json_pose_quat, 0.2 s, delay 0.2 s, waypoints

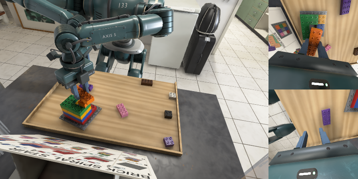R 326 -66 104, -1 0 -100, 100 3 -1, 41. L 546 43 155, -1 1 -100, -92 39 1, 31. Base. Camera 872 296 549, -71 -13 -69, -25 96 8
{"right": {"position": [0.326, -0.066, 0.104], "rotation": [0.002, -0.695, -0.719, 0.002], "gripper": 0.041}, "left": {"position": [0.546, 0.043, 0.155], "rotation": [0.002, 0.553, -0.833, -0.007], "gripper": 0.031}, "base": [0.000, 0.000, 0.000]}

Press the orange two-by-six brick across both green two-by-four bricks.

{"left": {"position": [0.573, 0.008, 0.144], "rotation": [-0.001, 0.640, -0.768, -0.003], "gripper": 0.018}}
